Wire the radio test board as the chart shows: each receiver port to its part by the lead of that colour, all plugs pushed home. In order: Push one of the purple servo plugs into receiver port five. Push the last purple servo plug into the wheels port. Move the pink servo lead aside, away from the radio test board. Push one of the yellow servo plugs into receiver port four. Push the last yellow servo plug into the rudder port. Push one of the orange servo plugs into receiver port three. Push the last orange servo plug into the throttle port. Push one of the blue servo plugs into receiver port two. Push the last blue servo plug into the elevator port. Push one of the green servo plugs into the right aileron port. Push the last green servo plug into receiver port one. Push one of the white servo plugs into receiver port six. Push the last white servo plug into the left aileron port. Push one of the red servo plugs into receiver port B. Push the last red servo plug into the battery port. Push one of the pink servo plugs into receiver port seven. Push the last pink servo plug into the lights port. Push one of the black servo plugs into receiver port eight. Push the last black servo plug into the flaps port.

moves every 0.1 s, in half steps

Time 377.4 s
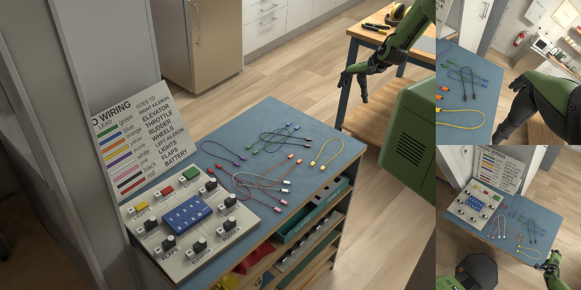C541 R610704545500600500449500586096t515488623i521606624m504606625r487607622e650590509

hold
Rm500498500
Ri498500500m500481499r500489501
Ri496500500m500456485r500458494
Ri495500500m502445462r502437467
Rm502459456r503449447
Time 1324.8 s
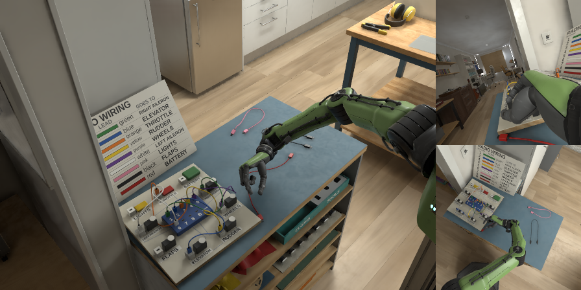C541 R520742468504548412409465476009t515530624i515564625m506543574r490541566e591685499

R502472500e502472500
hold
hold
hold
hold
hold
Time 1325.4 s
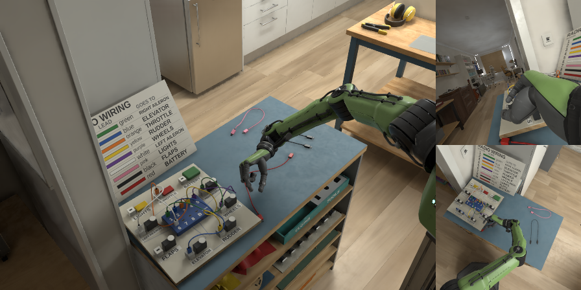C541 R521740468504548412409465476009t515530624i515564625m506543574r490541566e591682499

Rt503501500i500503501m500500501
Rt524510498i499519501m499499511r500499505
Rt544529487i499550493m497525544r499504528
Rt546547471i505564481m495576546r496541552
Rt525556458i508555474m497607513r493594533
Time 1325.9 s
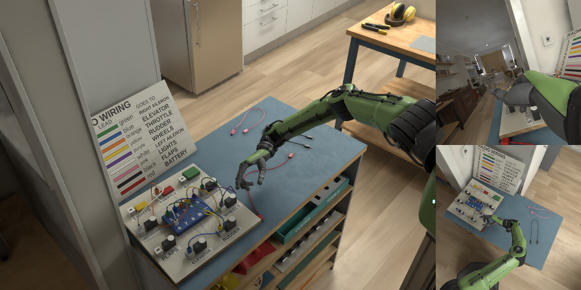C541 R520740468504548412409465476026t566565606i517621616m502590626r487559611e591682499

Rt499548461i510532478m501585484r494597502
Rt488529476i508514488r497563479
Rt492510492i505501499m502504496r500513491
Rt495498505i503491508m500477516r500493506
Rt493489513i503486512m500422517r502452520
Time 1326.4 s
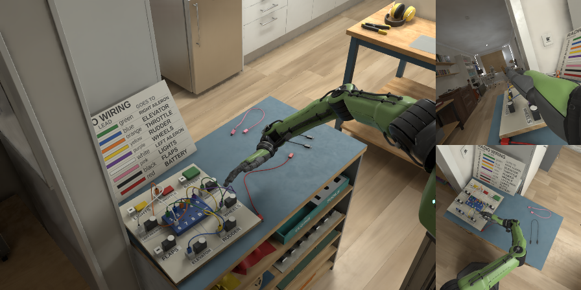C541 R520740468504548412409465476025t559601577i527638603m504644610r483636605e591682499

Rt485483517i502475517m501396478r506410496
Rt478482513m501419443r507412456
Rt481487507m501467444r503449441
Rt489494502i500493504r501487460
Rt497498499r501499487
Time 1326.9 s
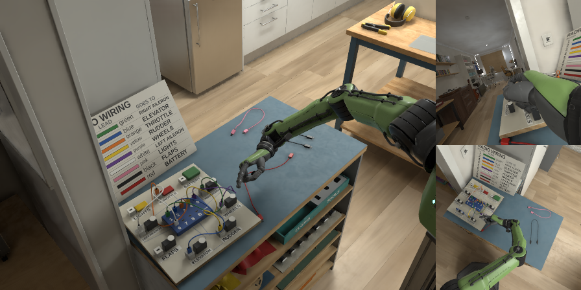C541 R521740468504548412409465476000t533580594i529612621m505540565r490537563e591682499

Rt500498500m500500498r500500494
R506508501504500501500r500501496
R517524503511500502500i500499500
R524534506519500504500
R520534508528496509500
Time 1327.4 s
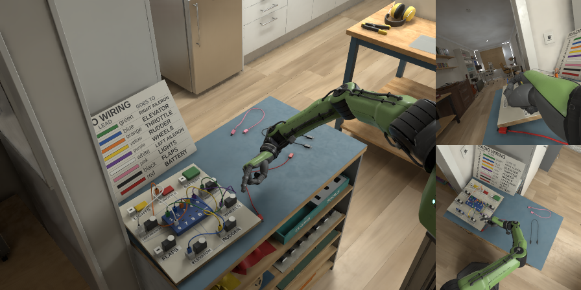C541 R523744469503554416410465474000t533578594i529610622m505540564r490538559e592681499

R514526511533490512500
R511520512535488512500
R509518513533486510500
R508518511533484512500
R508518511533484512500
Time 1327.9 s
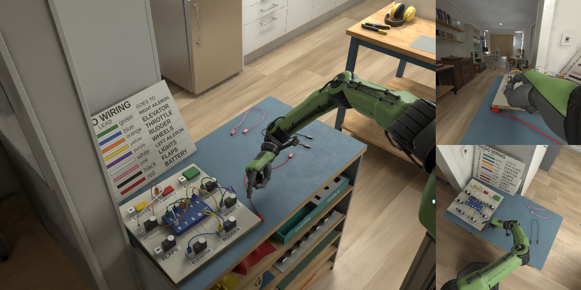C541 R526751472504576435417467455000t533578595i529610622m505540564r490538559e590673502

R506516511531482512500
R506516511531482510500
R506518509531482510500
R505522507531482512500
R505526507529486511500
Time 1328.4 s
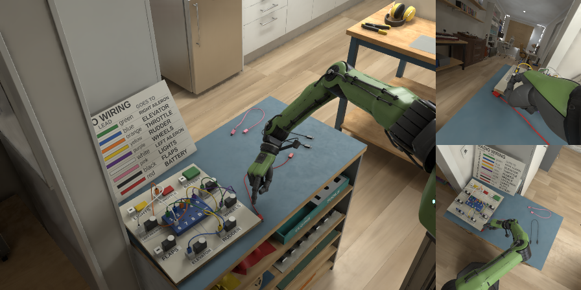C541 R528756476504591459429474434000t533578595i529610622m505540564r490538559e586665503

R507528505524492510500
R504526501518500507500
R504520497511504504500
R502510498
hold
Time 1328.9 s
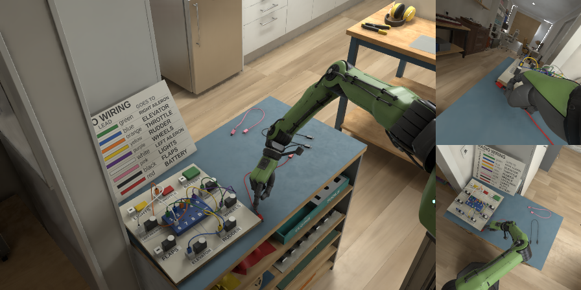C541 R529762477500596473431480430000t533578595i529610622m505540564r490538559e586664503

R500500500
hold
R500502498502502500500
R499510496504506501500
R501516494507506503500
R503518495507506503500
R509516496
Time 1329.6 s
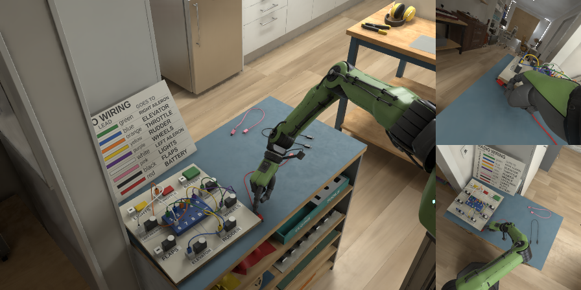C541 R529765476498597476429482432000t533578595i529610622m505540564r490538559e588666504

R516510499
R521504502496498499500
R522500508496496499500
R521502514496496499500
R520502517496496499500
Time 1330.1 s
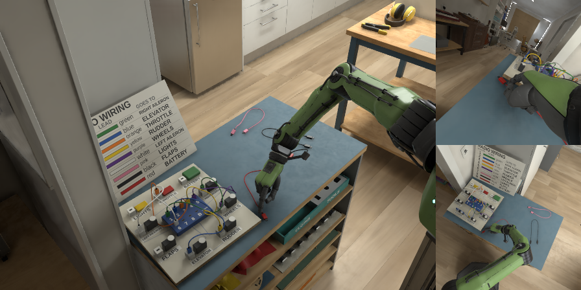C541 R533767477499597474430481431000t533578595i529610621m505540564r490538559e590667504

R521502516496496499500
R521502516498496498500
R517498513497496496500
R508492509495496497500
R499484504493494497500
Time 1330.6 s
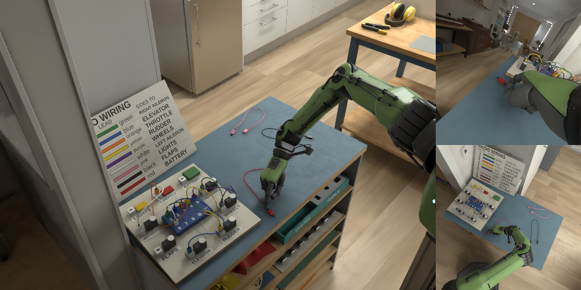C541 R538766481501596471432480430000t533578595i529610621m505540564r490538559e591667504

R494480499493494497500
R492476500491492498500
R494476499491492498500
R496474501491492498500
R496474501491492498500
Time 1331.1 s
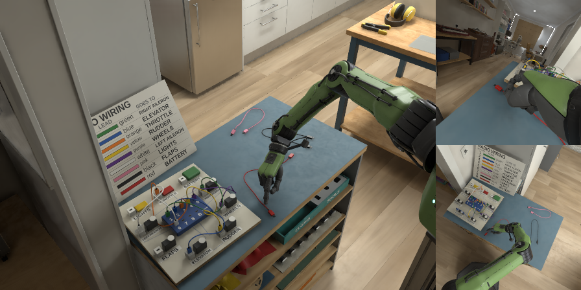C541 R537760481505594465436476427000t533578595i529610621m505540564r490538559e588665504

R496474501491492498500
R496474499491492498500
R496478499491494498500
hold
hold
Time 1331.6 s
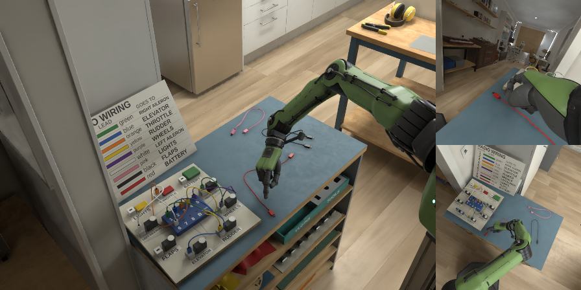C541 R536755481508591459439472426000t533578595i529610621m505540564r490538559e586663504

hold
Rt499498501i499500500
Rt498486515i496499501m500500501
R500500500t495464528i493497502m501501504r500501502
Rt489428529i489496502m501502507r500501504
Rt487425515i492495502m501501506r500501505
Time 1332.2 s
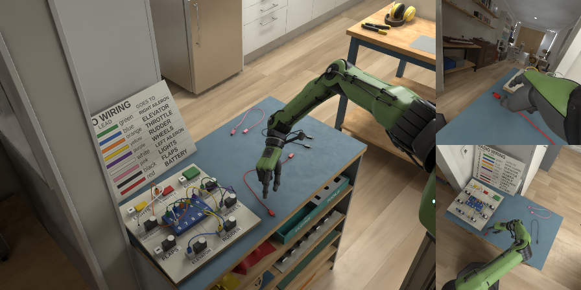C541 R536755481508591459439472426016t528544622i521608623m506541568r490538560e586663504

Rt488450503i494498501m500502505r500501505
Rt492475496m500502504r500502504
Rt496489497
hold
R500496500t499497499
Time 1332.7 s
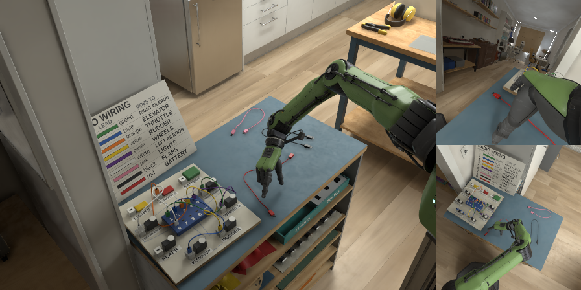C541 R536755481508591459439472426070t516489623i515604624m506543574r490540566e586663504

R500484500e500486500
R500472500e500470500
R502464500e500464500
R502474498e500472500
Re500488500
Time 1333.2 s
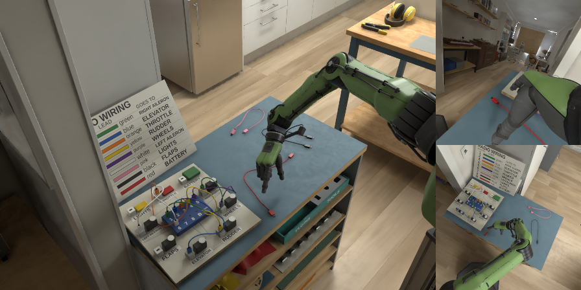C541 R536749481508591459439472425071t515487623i515604624m506543574r490540566e586657504

R500498500
hold
hold
hold
R496512480507504497500t500507501i500493501
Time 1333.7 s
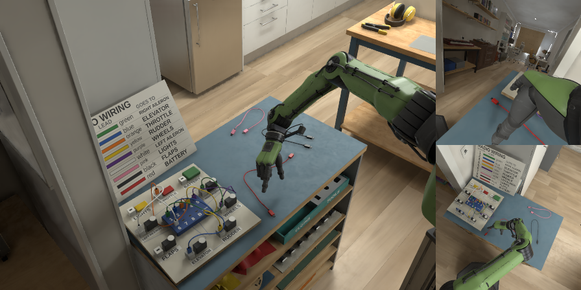C541 R536748481509591459439472426071t515487623i515604624m506543574r490540566e586657504

R490522461513510491500t500512501i500488501
R487526454517514484500t500512501i500489500
R488524458521516482500t500511498i500494498
R488526461523516481500t500511492i500492489
R488524461522518486500t500513484i500488482
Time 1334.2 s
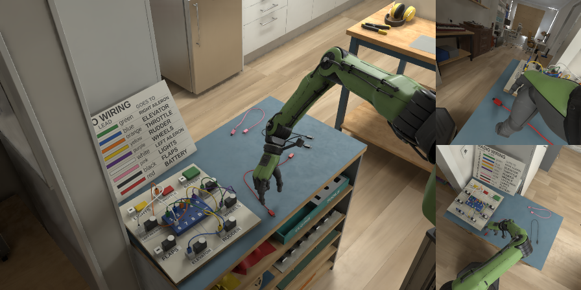C541 R534755471517594472429492430045t515506622i515587623m506543574r490540566e580652503

R491522463521518494500t501510485i501489484
R492518467518516500500t501511490i501491492
R496510480513510502500t501511496i501490499
Rt501510498i501488500
Rt501509499i501495499
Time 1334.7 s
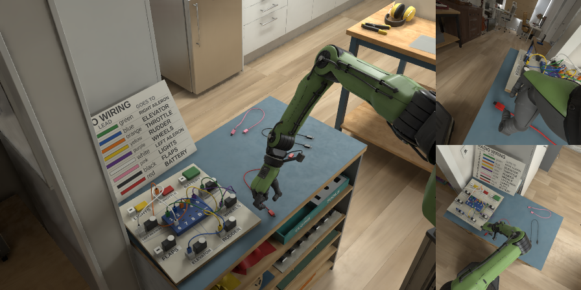C541 R532759465517597482421502438018t517523607i517569608m506543574r490540566e577650502

R500500500t501506500i501495500
Rt500504500
Rt499494500i500497500
Rt499497499i500495498m500500497r500500497
Rt500499500i500499500m499500500r500499500
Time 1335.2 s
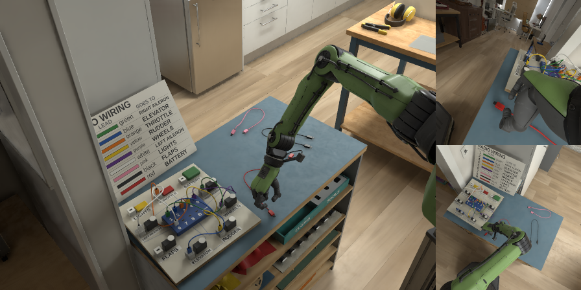C541 R532759465517597482421502438013t517525606i518563607m506543574r490541566e577651502

R502504498503504504500t500503499i500498499m500500499r500500499
R504516491510510508500t501501501i500502501m500500502r500500501
R508522486514516511500t500501500i500500499
R508522486519518513500t500503499i500498499m500500499r500500499
R506518491517516515500t500501500i500499500m500501500r500500501
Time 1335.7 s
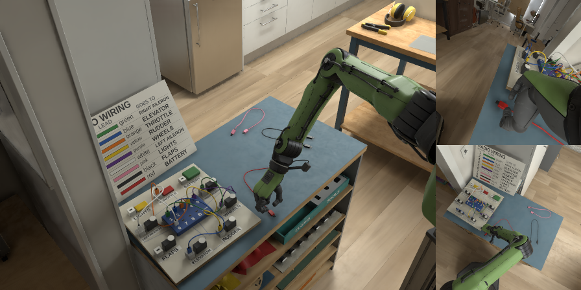C541 R533763464509599490416502446009t517529606i518562607m506543574r490540565e583655503

R503520495509512517500t500502500i500498500m500500499r500500499
R502522500501508516500i499502501m500500501r500500501
R500520500498506513500m500500501
R500514500500504510500
hold
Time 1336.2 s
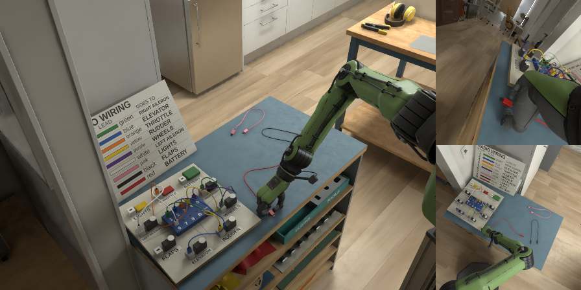C541 R533767463496600493412494453008t517531606i518563608m506543574r490540566e596666503

hold
Rt501499502
hold
Rt501504501i501495500
hold
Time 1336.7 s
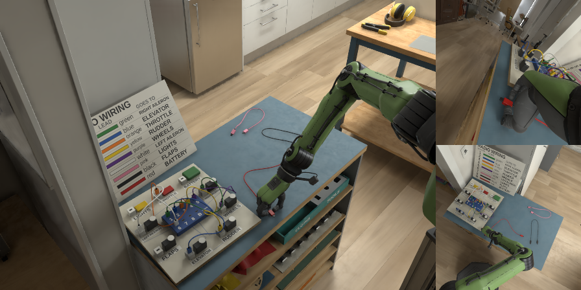C541 R532767463496600494412493453007t517531605i518563608m506544574r490540566e596666503

Ri501495500
Ri500495500
Rt500499500i500498499
Rt500501499i500497498m500500497r500500497
R502500502500500498500t501502499
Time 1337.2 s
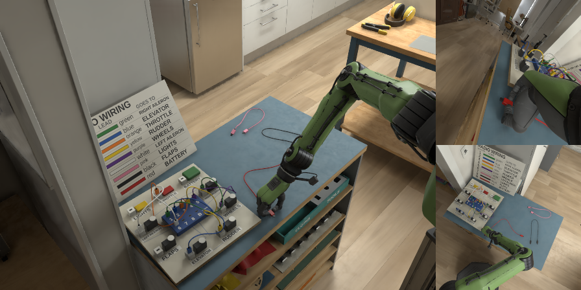C541 R532767463496600494412493453002t517534605i518558607m506544573r490540564e596666503

R502492502501498496500t501503500i501496499m500500497r500500497
R500484500500496490500m500500497r500500497
R498478500499494484500
R498476498496490480500t500504499i501495498m500500497r500500497
R497478496490488482500
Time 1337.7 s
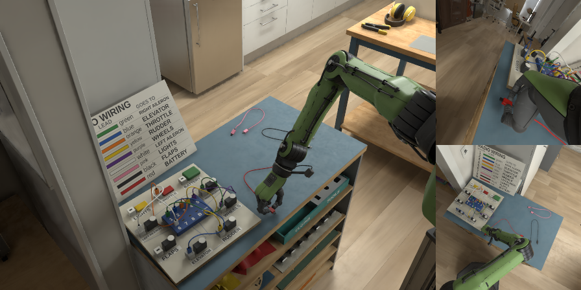C541 R533763463508599492415503448002t518534606i519558608m506544568r490540560e585656504

R500480498483486485500t500505498m500500497r500501497
R500478500477486488500
R500480502480488492500m500500497
R500488502489494496500m500501498r500501499
R502496500
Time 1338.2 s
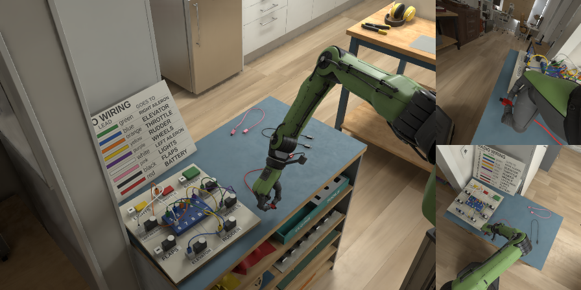C541 R533759463516597480420501440002t518534606i519558608m506544564r490542557e579652503

hold
hold
hold
R492492479502496500500
R486484458506494501500
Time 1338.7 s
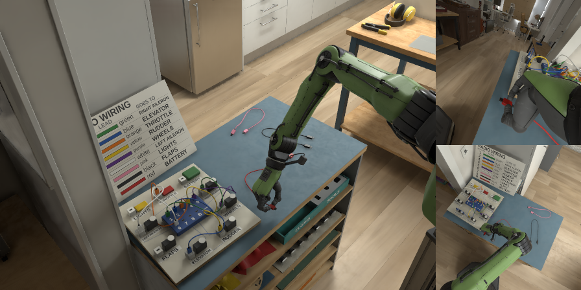C541 R532758460517597481421501439002t518534606i519558608m506545564r490542557e578651502

R481484445514496509500
R481490447518500521500
R488494458518508529500
R492498469514516532500
R493502473512522530500
